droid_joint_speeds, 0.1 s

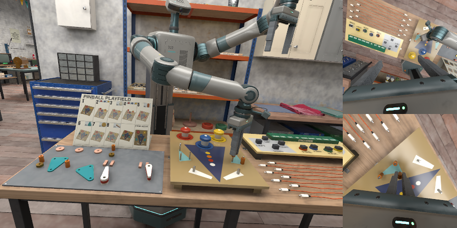R joints 75 8 -90 64 -103 82 41, 699 -12 89, 0 0 -100, 26 -97 0, 15. L joints 121 35 -97 83 -66 103 -130, 631 232 533, 0 0 -100, 0 -100 0, 128. Torso joints 833. Base. Camera 1130 -598 452, -82 48 -30, 48 87 7

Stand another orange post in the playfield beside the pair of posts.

[-0.07, -0.04, -0.02, -0.11, -0.04, -0.08, -0.05, 1.00, 0.00, 0.00, 0.00, 0.00, 0.00, 0.00, 0.00, 0.00, 0.000, 0.000, 0.000, 0.00]
